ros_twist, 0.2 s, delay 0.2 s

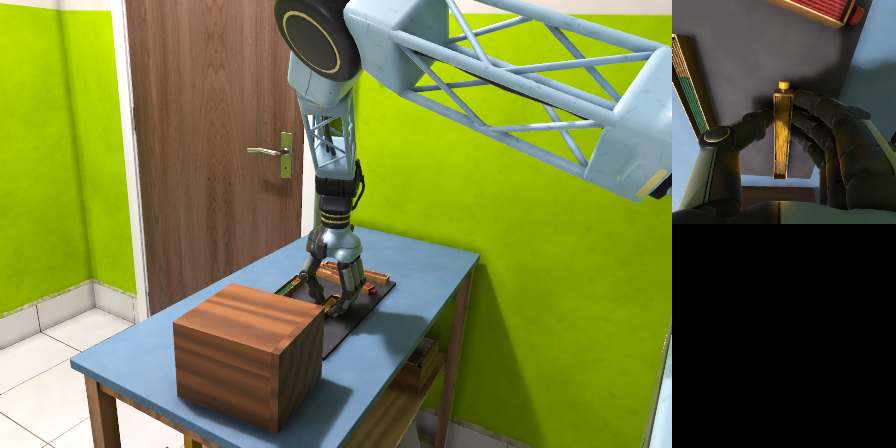R 757 -283 815, 1 1 -100, -97 -22 -1, 21, tips 0 -25 176, 30 20 178, 0 20 178, -30 20 178. Camera 193 476 1315, 56 -76 -32, -79 -61 5

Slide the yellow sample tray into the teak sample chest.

twist: {linear: {x: 0.001, y: 0.000, z: 0.034}, angular: {x: 0.00, y: 0.00, z: 0.00}}
gripper: {position: 0.004}
thumb: {thumb_x: 0.000, thumb_y: 0.000, thumb_z: 0.000}
index: {index_x: 0.000, index_y: 0.000, index_z: 0.000}
middle: {middle_x: 0.000, middle_y: -0.002, middle_z: -0.005}
ring: {ring_x: 0.000, ring_y: -0.006, ring_z: -0.002}
